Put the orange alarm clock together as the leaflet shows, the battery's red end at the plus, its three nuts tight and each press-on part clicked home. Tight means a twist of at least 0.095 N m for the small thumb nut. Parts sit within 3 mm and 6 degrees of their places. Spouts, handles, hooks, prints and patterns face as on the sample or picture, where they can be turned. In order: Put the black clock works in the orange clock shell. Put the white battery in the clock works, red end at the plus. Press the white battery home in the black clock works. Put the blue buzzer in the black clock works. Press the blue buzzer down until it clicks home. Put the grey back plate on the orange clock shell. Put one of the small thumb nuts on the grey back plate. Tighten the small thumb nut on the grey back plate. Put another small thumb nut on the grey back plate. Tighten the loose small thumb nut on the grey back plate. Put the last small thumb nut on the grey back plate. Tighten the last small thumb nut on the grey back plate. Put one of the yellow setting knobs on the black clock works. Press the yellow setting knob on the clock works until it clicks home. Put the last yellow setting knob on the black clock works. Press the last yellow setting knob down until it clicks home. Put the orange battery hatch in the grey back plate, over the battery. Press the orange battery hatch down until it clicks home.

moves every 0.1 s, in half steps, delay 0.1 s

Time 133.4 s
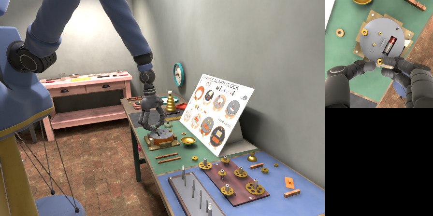C519 R483609491507599491436498423013t500482659i515517661m485517660e439430454

R495496494495408506500
R495496494495408506500
R495496494492406507500
R498498493492406507500
R501498493494408508500
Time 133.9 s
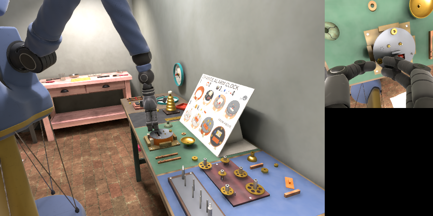C519 R482609490508599491521490403013t500482659i515517661m485517660e439425462

R502496494494408508500e507498521
R501496493494418505500
R498496496498456503500
R498496499499488502500
hold
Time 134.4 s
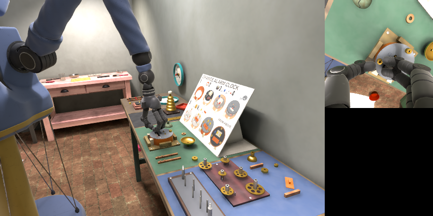C519 R483609488507599491576489436013t500482659i515517661m485517660e439423466

hold
R497498500501504498500t500506500i500494500m500495500
R496498499501506498500
R497498498501508498500m500495500
R498498499501508498500t500501500i500501499m500495500
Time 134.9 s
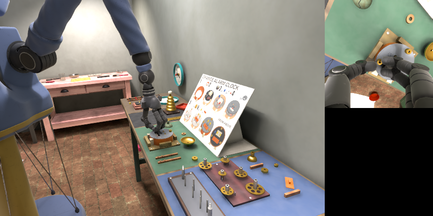C519 R483609488508599491574489434005t500486659i515514661m485513660e439423466

R498500499500508500500t500499499m500495500
R498500499501512498500t500500499i500498499m500500499
R498498503504544495500t500502498i500495499m500500499
R496498505506576495500t500505497i500494498m500499498
R495498506508588493500
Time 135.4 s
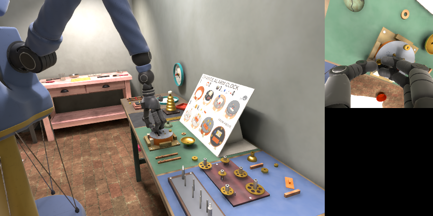C519 R483609489508599492546489412004t500486658i515514661m485509659e439424463

R495498506506592492500t500506497i500494497m500498499
R498498506506592492500i500493497m500498499
R499498507508590493500
R501498508508592493500t500507496i500492496m500498499e506526469
R502498507506592492500
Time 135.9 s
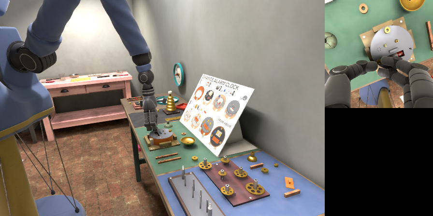C519 R483609490508599492468495406002t500486659i515514661m485507658e438429455

R504498505506590492500
R504498505508592493500
R504498505508594493500
R505498504506594492500
R505498504506596492500
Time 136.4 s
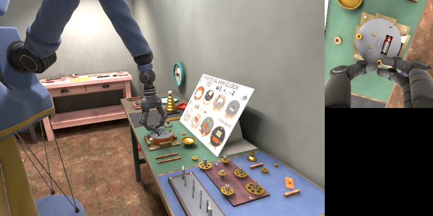C519 R484609491507599491406504466001t500486659i515514660m485506657e439433449

R506498502507596491500
R506498499507594491500e504528472
R504498498506596492500
R505498496508596493500
R504498495509596492500
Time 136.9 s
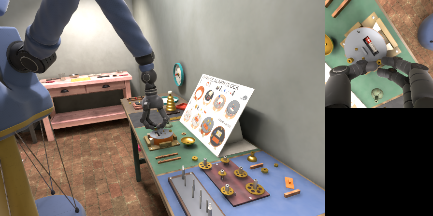C519 R486609491507599491417511555001t500486659i515514660m485506657e438438442

R504498495507596491500
R502498494506596492500
R502498494506594492500e501528476
R501498493506596492500
R499498492506596492500
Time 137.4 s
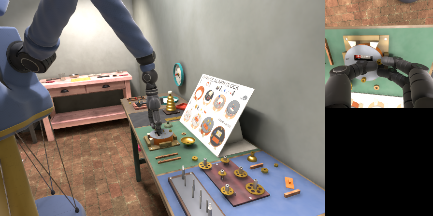C519 R487609490507599492495509600001t500486659i515514660m485506657e436444435

R497498490506596492500
R496498492506596492500
R494498495506594492500
R494498495506594492500e497528475
R492498497508594493500
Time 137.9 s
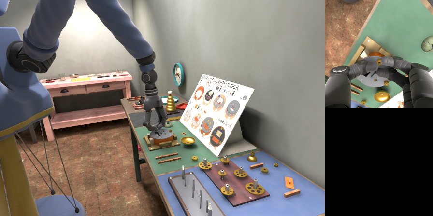C519 R486609488507599492577500564001t500486659i515514661m485506657e434449428

R492498497508592493500
R491498498506590492500
R493498499505570494500
R496498499501534498500
R498498499500508500500
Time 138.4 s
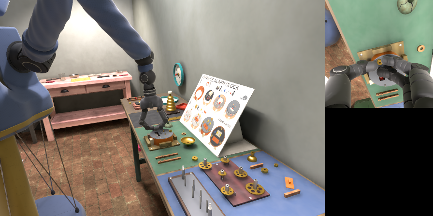C519 R484609488508599492599492493001t500487658i515515661m485506657e433452425

hold
hold
R497498500500500500500
hold
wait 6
R500496500500496500500t500504498i500493497
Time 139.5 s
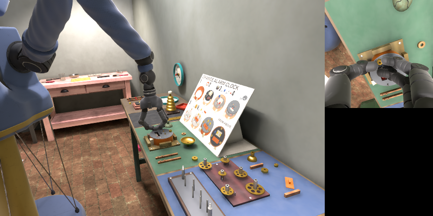C519 R484609488507599492599492491001t500487658i515515661m485506657e432452424

R500496500497486500500t500501499i500498499
R503496500496456502500t500499500i500501500m500501500
R504498501494424505500t500498500i500503500m500503500
R504498501492410507500t500496500i500505500m500504500
R505498504492406507500t500496500i500503500m500507501
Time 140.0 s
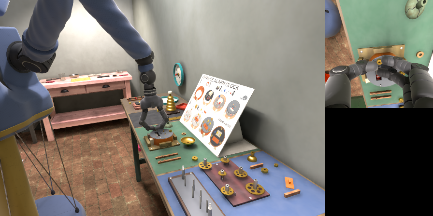C519 R485609487508599491594496533004t500485659i515516661m485507657e434449428

R505496504492406507500m500507502e511492519
R502496504494408508500i500499499m500506502
R501498506494408508500m500504502
R502498507492406507500
R501498508492404507500
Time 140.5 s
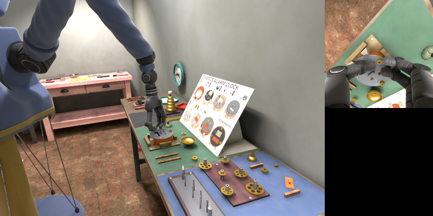C519 R486609488507599491532506595012t500482658i515517660m485515659e436444434

R499498507494404508500
R497498508494404508500m500501500
R495496506492404507500e511492521
R495496506492402507500
R495498506494402508500
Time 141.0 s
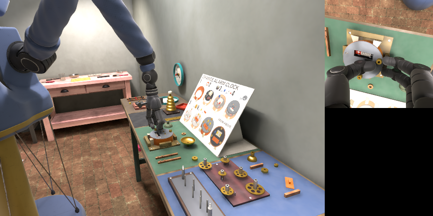C519 R486609490508599491443511581013t500482659i515517660m485517660e437439441

R494498505494404508500
R492498504494404508500
R492498501492404507500
R493498502494406505500
R492498501495406506500e507492521
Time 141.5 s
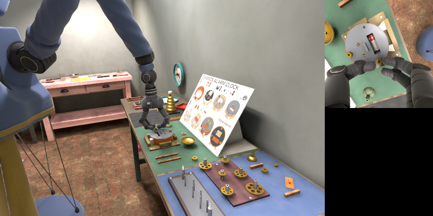C519 R485609491507599491400508502013t500482659i515517660m485517660e438434448

R491496498494408508500
R492496497492408507500
R492498497492406507500
R492498497494408508500e507494518
R494498495494408508500
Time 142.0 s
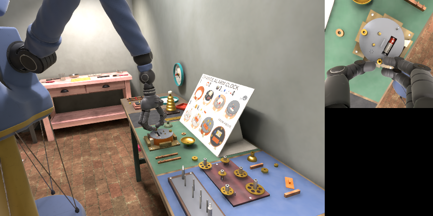C519 R483609491507599491437498423013t500482659i515517660m485517660e439429455

R495498494495408506500
R495496494492408507500
R496496495492408507500
R499496494494408508500
R501496493494408508500
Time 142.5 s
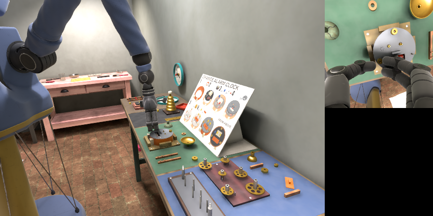C519 R483609490507599491521490403013t500482659i515517660m485517660e439425463

R501496493495408506500
R501496493495420506500e506500515
R498496496498454503500
R498498499500486500500
hold
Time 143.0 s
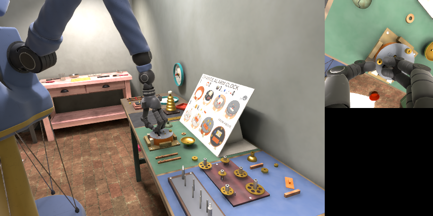C519 R483609488507599492576489436013t500482659i515517660m485517660e439423466

hold
R497496500500504500500t500505500i500495500m500495500
R497496500500506500500
R497498500500508500500t500505500i500495500m500495500
R497498500500508500500t500504500i500500499m500495500
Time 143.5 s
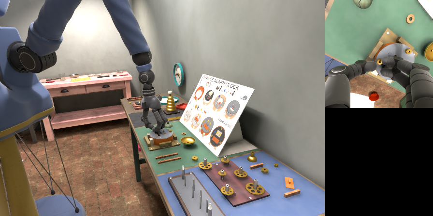C519 R483609488507599491574489434005t500486659i515514661m485513660e439423466

R497498500501508498500t500499500i500500499m500495500
R497498500501514498500m500495500
R496498502502544497500t500501498i500496498m500500499
R496498505505574494500t500504497i500494498m500499498
R495498506506588492500t500507496i500493497m500498497
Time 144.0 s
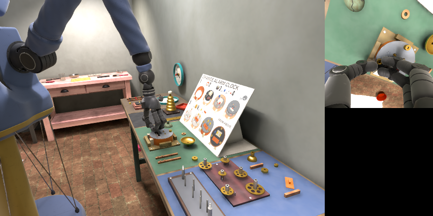C519 R483609489507599491553489416003t500486658i515514660m485508660e439424463

R498498506506592492500
R498498506508592493500m500498499
R501498506508592493500
R501498506506592492500i500492497
R502498507506592492500
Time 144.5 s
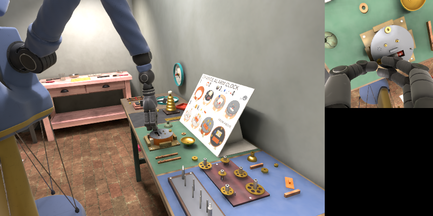C519 R483609490507599492468494405001t500486659i515514660m485506657e439428456

R502498507508592493500e506526469
R502498504508592493500
R503498502506594492500
R505498504506596492500
R506496502506594492500
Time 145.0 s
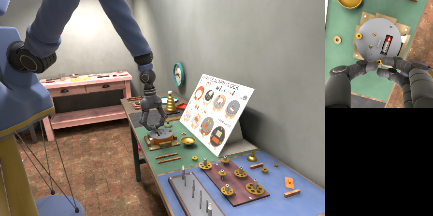C519 R484609491507599492406504466001t500486659i515514660m485506657e438433449

R506496499506596492500
R504496498507596491500
R504496498507596491500e500528470
R504496495508596493500
R504496495508596493500
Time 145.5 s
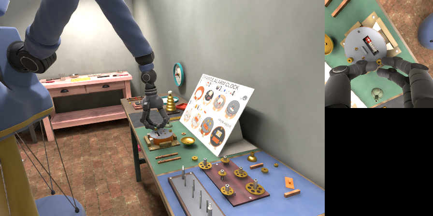C519 R486609491508599492417511555001t500486659i515514660m485506657e437438442

R502498494506596492500
R501498496506596492500
R499496494506594492500
R498496493506596492500
R498498493506596492500e500528474
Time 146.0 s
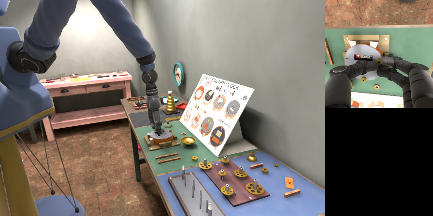C519 R487609489508599492505508600001t500486659i515514660m485506657e436443436

R496498495506596492500
R494498495506596492500
R494498495506594492500
R492498497508592493500
R491498498508594493500
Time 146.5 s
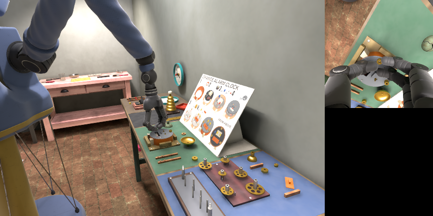C519 R486609488508599492582498557001t500486659i515514661m485506657e434448429

R491498498506592492500e502528481
R493498499506592492500
R494498501505572494500
R496498502502532497500
R497498500500508500500
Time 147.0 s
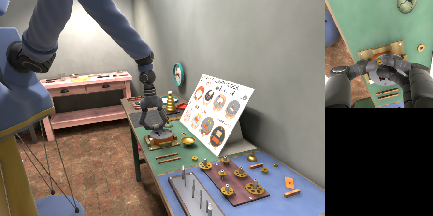C519 R484609487508599491599491493001t500487658i515515661m485506657e433452425

hold
hold
R500498500500496500500t500503498i500495498
R500498500499486502500t500501500i500499500
R503498500498456503500t500498500i500502500m500502500
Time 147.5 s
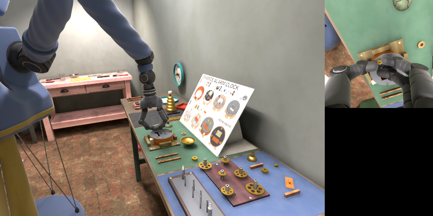C519 R484609487508599491599492494001t500487658i515515661m485506657e433452425

R504498501495424506500t500497500i500503500m500503500
R506496502492410507500t500495500i500505500m500505500
R505496504492408507500i500502500m500507501e511492519
R504498505494406508500t500498500i500500499m500507502
R504498505494406508500m500506502
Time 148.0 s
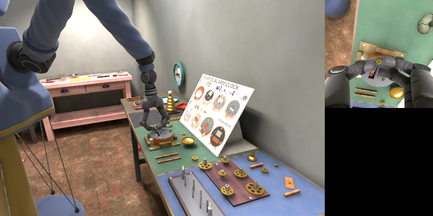C519 R486609488507599491571501571011t500482658i515518661m485513658e434448430

R502496507492404507500m500504502
R501496508492404507500
R499498507494404508500
R498498506494404508500
R498498506492404507500e512492520
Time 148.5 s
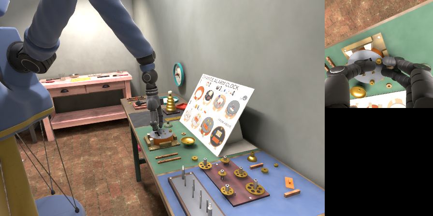C519 R487609489507599492495509599013t500482658i515517660m485516660e436442437

R497498508492404507500
R497498508494404508500
R495498506494404508500
R492498504492404507500
R492498504492404507500
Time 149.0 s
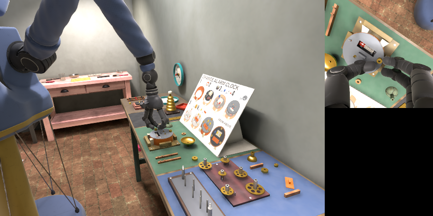C519 R486609491507599492416511554013t500482658i515517660m485516660e438437444

R492498501494404508500
R492498501494406508500e507492518
R492496501492404507500
R493496499492404507500
R492496497494406508500
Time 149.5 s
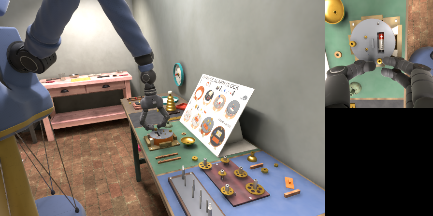C519 R484609492508599491407504464013t500482658i515517660m485516660e439432451

R492498497494408508500
R492498497495408506500
R494498495495408506500
R495496494494408508500
R495496494492408507500e507494521
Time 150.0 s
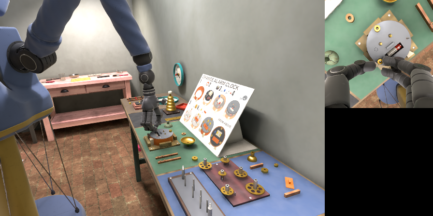C519 R483609490507599492479493403013t500482658i515517660m485516660e439427458

R496496495494418505500
R498496496498452503500
hold
R498498499
R498498499500500500500
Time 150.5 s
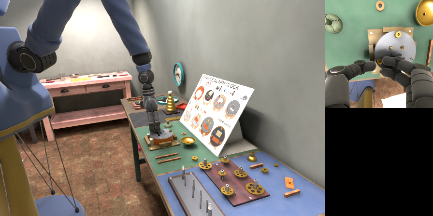C519 R483609490508599492517491402013t500482658i515517660m485516660e439426460

hold
hold
R497498500500504500500t500505500i500495500m500495500
R497498500500506500500
R497496500501506498500t500505500i500495500m500495500
R497496500501508498500t500504500i500500499m500495500
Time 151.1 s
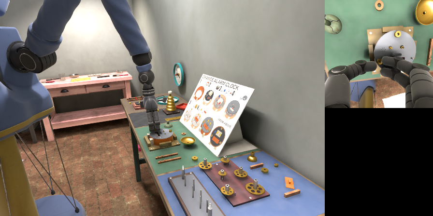C519 R483609489507599492515491402005t500486658i515514661m485513660e439426460

R497498500500508500500t500499500m500495500
R497498500500514500500t500500499i500498499m500500499
R499498502502544497500t500504497i500493497m500498498
R501498506505574494500t500511493i500489495m500494495
R502498507506588492500t500515491i500486493m500490494
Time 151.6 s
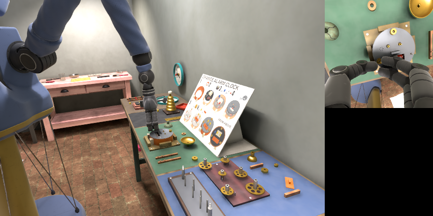C519 R483609490507599491480493402002t500486659i515514660m485508658e439427458

R501498506506592492500
R501498506506590492500i500485492m500495498
R502498504508592493500t500515490i500484492
R505498504509592492500i500483492m500497499e503528470
R505498504507594491500
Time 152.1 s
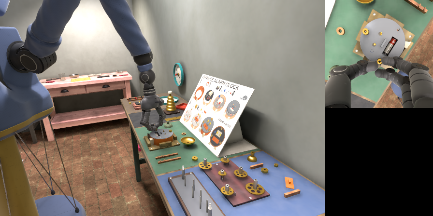C519 R484609491507599492415501447000t500487659i515515660m485501655e438432451

R504498501506594492500
R506498499508596493500
R506498499508596493500
R504498498506596492500t500516489m500497499
R504498495506596492500e504528472
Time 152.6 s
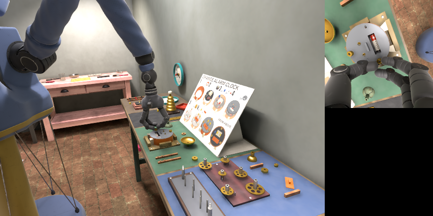C519 R486609491507599492407509535000t500487660i515514660m485501655e438437444

R504498495507596491500
R502498494506596492500
R501498493506596492500
R499498494506592492500
R498498496504558495500
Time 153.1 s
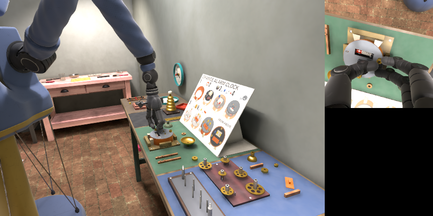C519 R487609490507599492473510596000t500487660i515514660m485500656e436442437

R498498499501520498500
hold
hold
R498498499501524498500
R497498498504542495500
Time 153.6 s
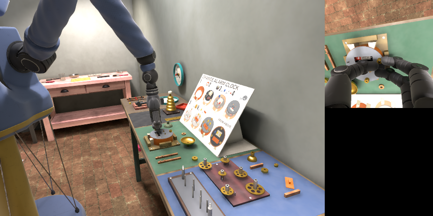C519 R487609489507599492498509600000t500487660i515515661m485500656e436442436

R497498498502530497500
hold
hold
R499498502498498499500t500512491i500487494
R499498502498496499500t500504497i500495498m500499499
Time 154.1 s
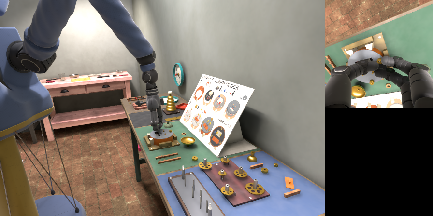C519 R487609489507599492510507599000t500487660i515515661m485500656e436443435

R499500502500494500500t500499500i500501500m500501500
R499500502500494500500t500498500i500502500m500502500
R497498500499494502500t500496500i500504500m500504500
R497494500t500493500i500507500m500511502
R501478498500498500500t500495499i500503500m500512503e495500494
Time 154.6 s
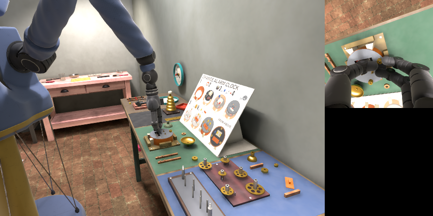C519 R487609489507599492505508600003t500485660i515517661m485503656e436443436

R507464491t500498499i500499499m500511503
R525468468
R545478449t500501499
R561488431m500502501
R568494421500500497500
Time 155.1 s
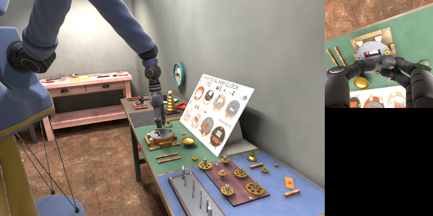C519 R497602478507599492504508600012t500482659i515517660m485516659e431439433

R572496417
R573494412501498496500
R573494412501498493500
R570492413502498491500
R572490414502498491500
